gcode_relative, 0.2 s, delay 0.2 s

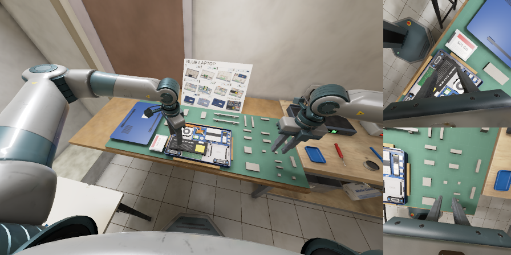R 448 -349 118, 0 0 -100, -14 -99 0, 31. L 497 110 92, 0 0 -100, 79 61 0, 63. Base. Camera 133 4 597, 65 5 -76, 8 -100 0

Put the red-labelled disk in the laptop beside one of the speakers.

T2 G91 G1 X1.4 Y15.6 Z0.5 A0.0 B0.0 C8.5 S72.6
